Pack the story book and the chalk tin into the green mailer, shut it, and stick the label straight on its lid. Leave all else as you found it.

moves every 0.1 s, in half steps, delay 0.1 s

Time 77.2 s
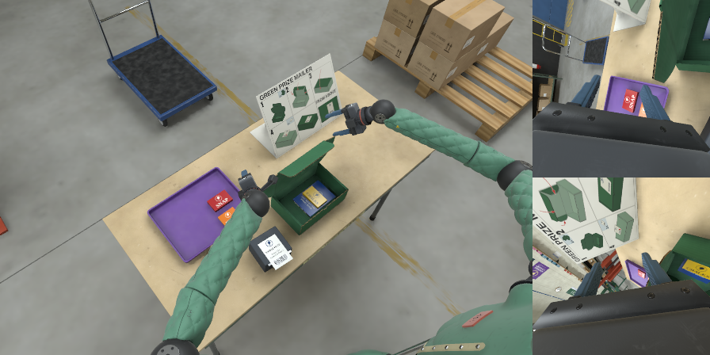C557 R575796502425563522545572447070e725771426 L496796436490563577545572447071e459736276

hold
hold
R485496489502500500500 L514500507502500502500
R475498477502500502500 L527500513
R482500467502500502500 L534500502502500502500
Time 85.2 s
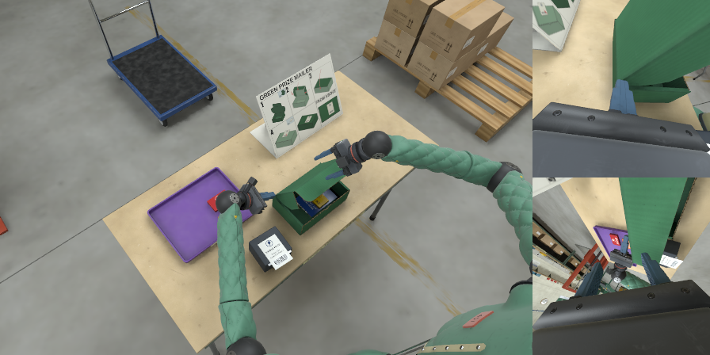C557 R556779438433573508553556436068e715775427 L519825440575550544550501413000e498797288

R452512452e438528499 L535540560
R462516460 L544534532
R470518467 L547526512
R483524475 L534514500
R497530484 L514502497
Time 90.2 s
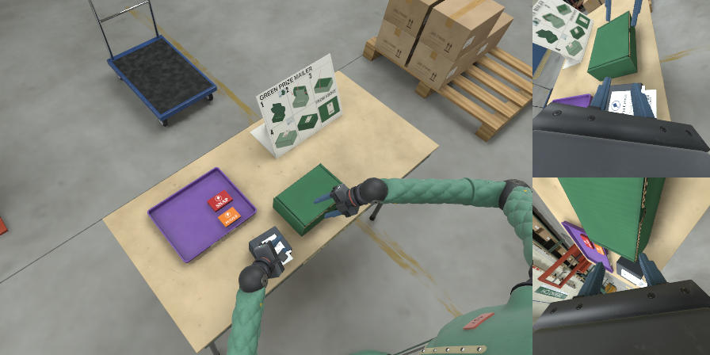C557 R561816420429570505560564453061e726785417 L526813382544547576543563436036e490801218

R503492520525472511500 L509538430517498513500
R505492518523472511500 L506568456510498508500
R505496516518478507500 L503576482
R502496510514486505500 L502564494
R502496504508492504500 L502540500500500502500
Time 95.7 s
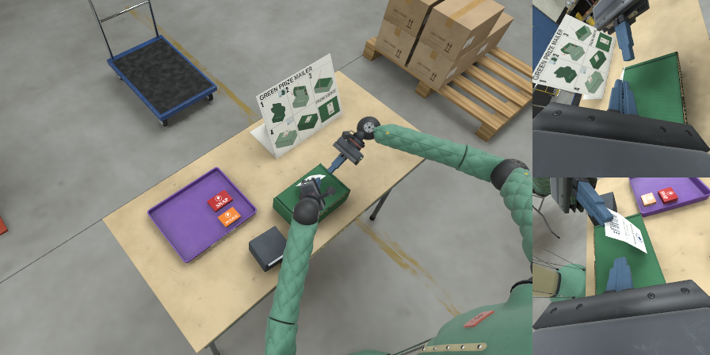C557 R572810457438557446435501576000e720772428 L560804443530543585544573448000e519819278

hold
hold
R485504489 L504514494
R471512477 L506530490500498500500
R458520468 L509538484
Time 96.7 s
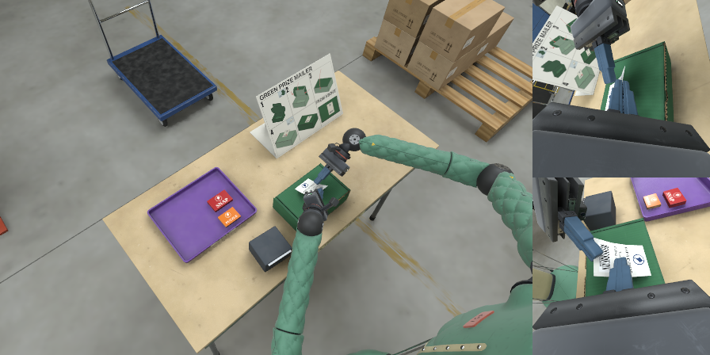C557 R558818447438557447435500576000e710778427 L563816438528543586545573449000e524824271

R487524483 L509536488
R495520488 L508534490
R500516492 L504520494
R502516492
R502516494
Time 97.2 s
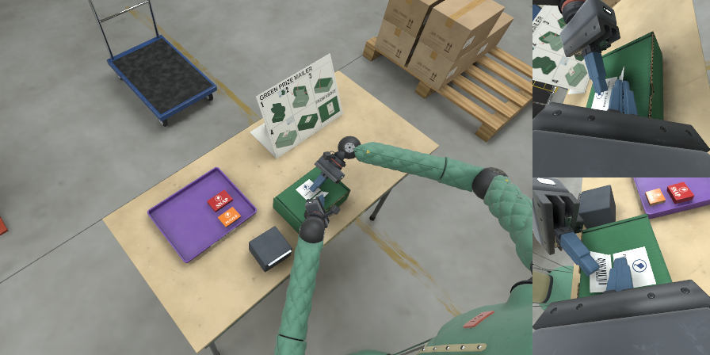C557 R556825444438557447435500576000e707782426 L565824436528543586545573449000e527826267

R502514494 L500496498500500500511
R502508496 L500494496
L500488494500500500514
L503476484
L505468470500500500507
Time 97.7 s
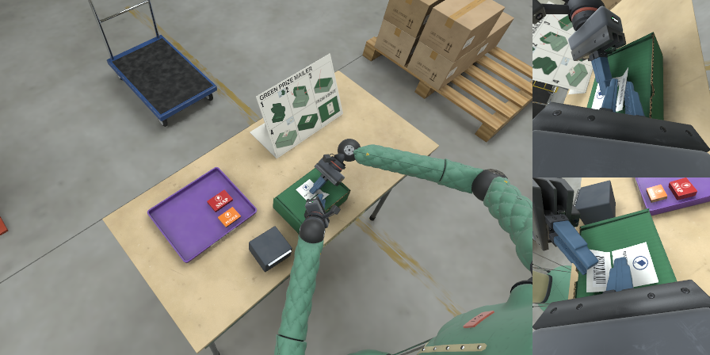C557 R556828443437557447435500576000e707783425 L565823435528543586545573449014e527826267

L508458456
L511448445500500500517
L515438437
R500498496500500498522 L515430433500500500512
L513432437
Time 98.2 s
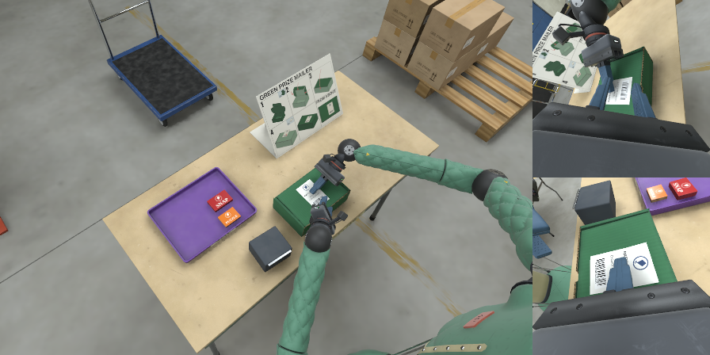C557 R556828443438557447435500576000e707783425 L568810422528543586545573449048e525827260

R500498498502500500540 L510446449
R500500498502500500525 L507468470
hold
hold
R500500498500500500522 L500496498
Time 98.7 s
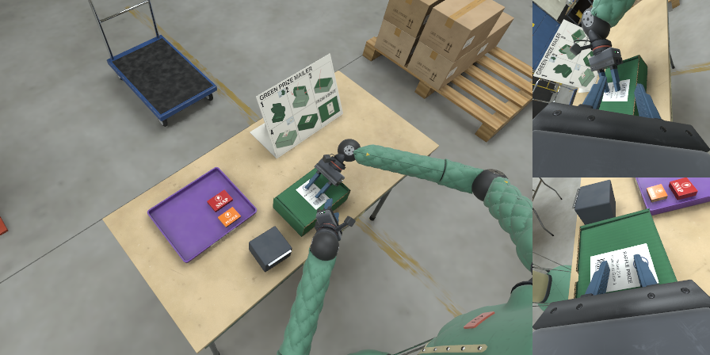C557 R556828443438558447435499576044e707783425 L570801414528543586545573449051e524827255

hold
hold
hold
R502500498500500498520
hold
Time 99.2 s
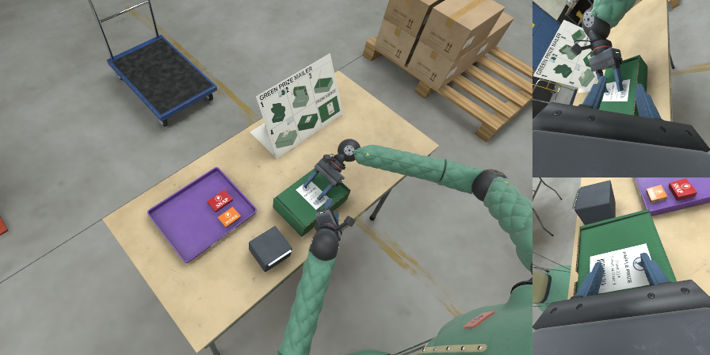C557 R556828443437557447435499576076e707783425 L570801414528543586545573449051e524827255

hold
hold
R500500496
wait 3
R512470505
R529440515
R555428527
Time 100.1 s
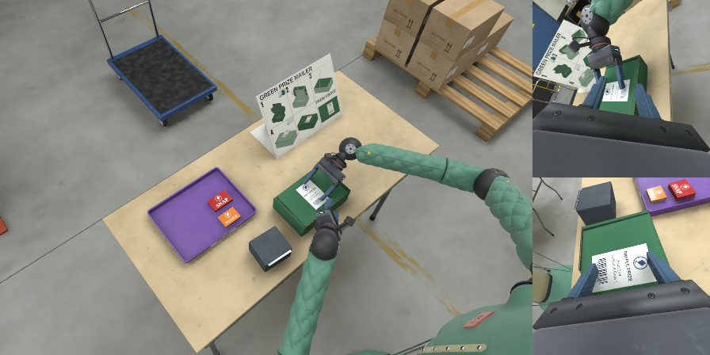C557 R558824445438558447435499576086e708782425 L570801414528543586545573449051e524827255

R578438532
R590442538
R588448538
R582454536e548460504
R568460531
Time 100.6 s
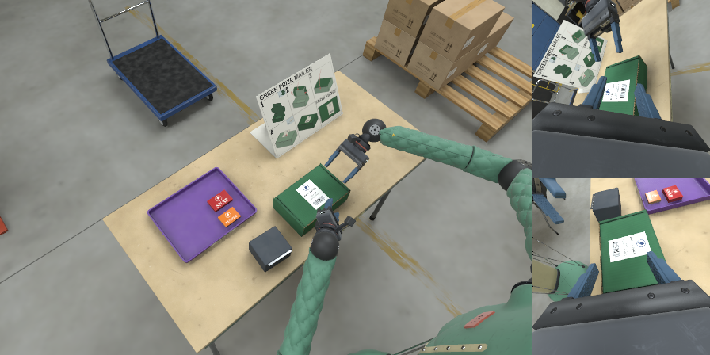C557 R579809454438558447435499576086e725770427 L570801414528543586545573449051e524827255

R539474516
R514488503
hold
hold
hold
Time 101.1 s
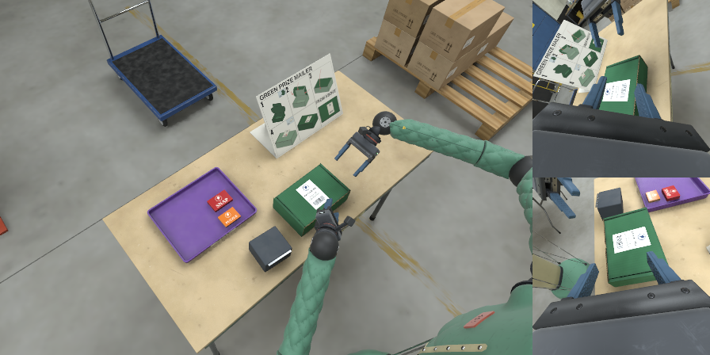C557 R586805458438558447435499576086e732765427 L570801414528543586545573449051e523827255

hold
hold
hold
hold
hold
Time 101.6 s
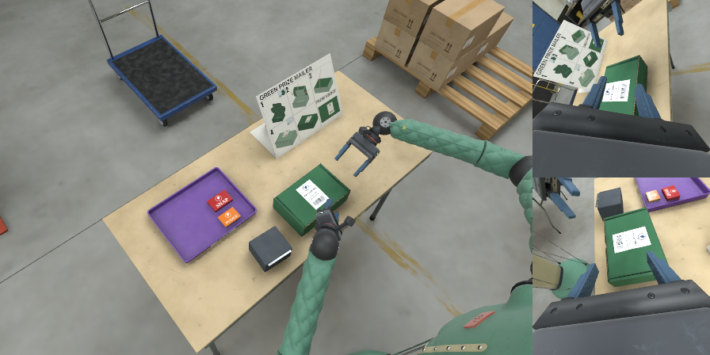C557 R586805458438558447435499576086e732765427 L570801414528543586545573449051e524827255

hold
hold
hold
hold
hold
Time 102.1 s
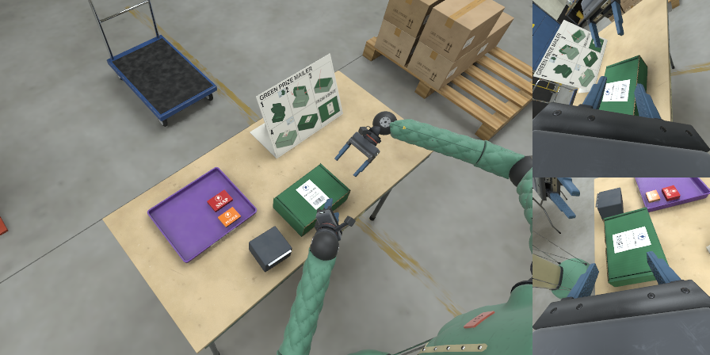C557 R586805458438558447435499576086e732765427 L570801414528543586545573449051e524827255

done
